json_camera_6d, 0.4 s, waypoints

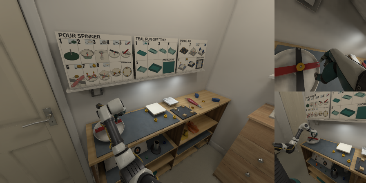R -143 191 718, -10 86 50, 3 -50 86, 26, tips 15 18 124, 15 75 125, 6 44 74, -10 40 66, -21 40 59. Base. Head -38 24. Camera 618, 2 -90 -44
{"arm": {"position": [-0.143, 0.191, 0.718], "rotation": [-0.995, -0.099, -0.025, 0.029, -0.504, 0.863], "gripper": 0.026, "thumb": [0.015, 0.018, 0.124], "index": [0.015, 0.075, 0.125], "middle": [0.006, 0.044, 0.074], "ring": [-0.010, 0.040, 0.066], "little": [-0.021, 0.040, 0.059]}, "base": [0.000, 0.000, 0.000], "head": [-0.655, 0.419]}

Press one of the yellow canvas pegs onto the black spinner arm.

{"arm": {"position": [-0.017, 0.185, 0.754], "rotation": [-0.881, -0.437, 0.183, 0.425, -0.557, 0.714], "gripper": 0.026, "thumb": [0.015, 0.018, 0.124], "index": [0.016, 0.076, 0.125], "middle": [0.006, 0.044, 0.073], "ring": [-0.010, 0.040, 0.066], "little": [-0.022, 0.040, 0.059]}, "base": [0.000, 0.000, 0.000], "head": [-0.655, 0.420]}
